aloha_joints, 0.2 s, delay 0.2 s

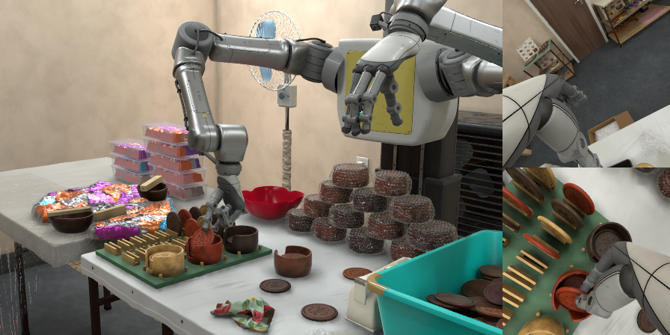R joints 93 48 -118 99 -91 46 73, 573 -189 88, 67 -6 -74, -74 6 -67, 0, tips 17 39 134, 18 59 135, 7 49 68, -11 46 60. L joints 65 71 -39 105 69 -84 45, 698 363 425, 0 0 -100, -100 0 0, 104, tips 9 10 133, 25 -112 135, 6 -113 135, -11 -113 131. Torso joints 731. Base. Camera 1540 912 560, -70 -69 -21, -70 71 0
[1.131, 1.242, -0.687, 1.840, 1.196, -1.464, 0.789, 1.00, 0.009, 0.010, 0.133, 0.025, -0.112, 0.135, 0.006, -0.113, 0.135, -0.011, -0.113, 0.131, 1.617, 0.840, -2.064, 1.734, -1.586, 0.795, 1.282, 0.00, 0.017, 0.039, 0.134, 0.018, 0.059, 0.135, 0.007, 0.049, 0.068, -0.011, 0.046, 0.060, 0.731, 0.000, 0.000, 0.000]

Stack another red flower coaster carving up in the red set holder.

[1.131, 1.242, -0.687, 1.839, 1.196, -1.464, 0.789, 1.00, 0.009, 0.010, 0.133, 0.025, -0.112, 0.135, 0.006, -0.113, 0.135, -0.011, -0.113, 0.131, 1.617, 0.841, -2.064, 1.735, -1.587, 0.794, 1.282, 0.02, 0.016, 0.036, 0.135, 0.017, 0.063, 0.136, 0.007, 0.048, 0.068, -0.011, 0.046, 0.060, 0.731, 0.000, 0.000, 0.000]
